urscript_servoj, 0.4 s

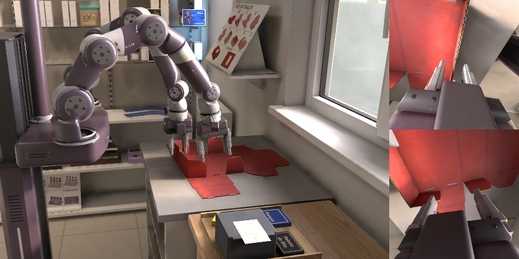R joints -12 30 27 87 -2 28 -82, 505 -101 82, 14 1 -99, 99 10 14, 86. L joints -28 32 19 104 0 25 -57, 395 13 60, 0 0 -100, -100 -9 0, 40. Torso joints 685. Base. Camera 177 -1361 598, 19 93 -31, 98 -20 1
servoj([-0.2057, 0.5285, 0.4691, 1.5115, -0.0436, 0.4891, -1.4260]) # right
rq_move(22) # right
servoj([-0.4854, 0.5613, 0.3327, 1.8093, -0.0048, 0.4382, -0.9876]) # left
rq_move(148) # left
set_torso([0.685])
set_base([0.000, 0.000, 0.0000])

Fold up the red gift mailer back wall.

servoj([-0.2059, 0.5280, 0.4742, 1.5154, -0.0425, 0.4762, -1.4254]) # right
rq_move(23) # right
servoj([-0.4828, 0.5580, 0.3354, 1.8131, 0.0042, 0.4292, -0.9983]) # left
rq_move(255) # left
set_base([0.000, 0.000, -0.0003])
